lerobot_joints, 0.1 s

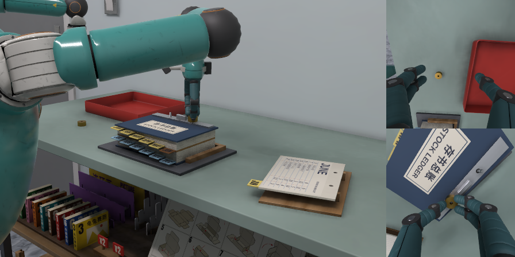R joints 111 60 -77 91 -81 90 -170, 547 -168 102, 0 0 -100, 70 71 0, 13, tips 0 -16 145, 12 14 146, -12 14 146. L joints 121 79 -93 95 -73 85 41, 528 299 123, -1 1 -100, 100 2 -1, 94, tips 0 56 146, 12 -55 147, -12 -55 147. Torso joints 415. Base. Camera -365 -964 406, 72 63 -28, 66 -75 1
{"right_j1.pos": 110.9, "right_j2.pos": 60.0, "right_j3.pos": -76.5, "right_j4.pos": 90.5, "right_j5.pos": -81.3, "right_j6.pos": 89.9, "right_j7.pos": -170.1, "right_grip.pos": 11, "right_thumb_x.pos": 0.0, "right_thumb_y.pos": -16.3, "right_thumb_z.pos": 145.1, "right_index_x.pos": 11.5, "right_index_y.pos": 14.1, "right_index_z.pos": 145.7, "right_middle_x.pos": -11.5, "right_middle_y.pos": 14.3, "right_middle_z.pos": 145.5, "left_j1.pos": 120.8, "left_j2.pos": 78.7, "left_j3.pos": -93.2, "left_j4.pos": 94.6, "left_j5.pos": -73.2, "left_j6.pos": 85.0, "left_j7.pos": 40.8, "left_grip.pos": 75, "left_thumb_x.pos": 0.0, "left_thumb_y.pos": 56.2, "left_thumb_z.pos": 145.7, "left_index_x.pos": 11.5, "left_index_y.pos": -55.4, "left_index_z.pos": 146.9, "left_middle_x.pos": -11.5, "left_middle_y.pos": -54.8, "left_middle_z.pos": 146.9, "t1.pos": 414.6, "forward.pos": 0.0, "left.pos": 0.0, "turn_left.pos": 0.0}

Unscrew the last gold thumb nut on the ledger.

{"right_j1.pos": 111.3, "right_j2.pos": 60.1, "right_j3.pos": -76.3, "right_j4.pos": 90.4, "right_j5.pos": -80.7, "right_j6.pos": 90.6, "right_j7.pos": -169.3, "right_grip.pos": 10, "right_thumb_x.pos": 0.0, "right_thumb_y.pos": -16.3, "right_thumb_z.pos": 145.1, "right_index_x.pos": 11.5, "right_index_y.pos": 14.1, "right_index_z.pos": 145.7, "right_middle_x.pos": -11.5, "right_middle_y.pos": 14.4, "right_middle_z.pos": 145.6, "left_j1.pos": 120.8, "left_j2.pos": 78.7, "left_j3.pos": -93.2, "left_j4.pos": 94.7, "left_j5.pos": -73.2, "left_j6.pos": 85.1, "left_j7.pos": 40.8, "left_grip.pos": 75, "left_thumb_x.pos": 0.0, "left_thumb_y.pos": 56.5, "left_thumb_z.pos": 145.7, "left_index_x.pos": 11.5, "left_index_y.pos": -55.8, "left_index_z.pos": 146.8, "left_middle_x.pos": -11.5, "left_middle_y.pos": -55.2, "left_middle_z.pos": 146.8, "t1.pos": 414.4, "forward.pos": 0.0, "left.pos": 0.0, "turn_left.pos": 0.0}
